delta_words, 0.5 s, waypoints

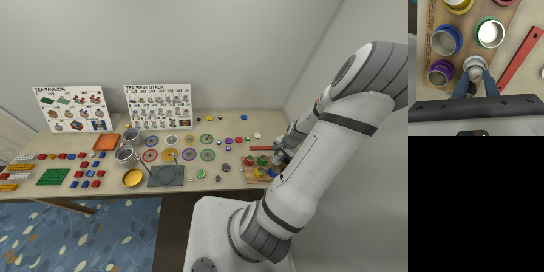R 418 660 389, 8 100 4, -45 0 89, 29. Base. Head 8 51. Camera 731, 0 78 63, 100 0 0

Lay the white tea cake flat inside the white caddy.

R left 1 down 3 near 1 open 15 B500500500
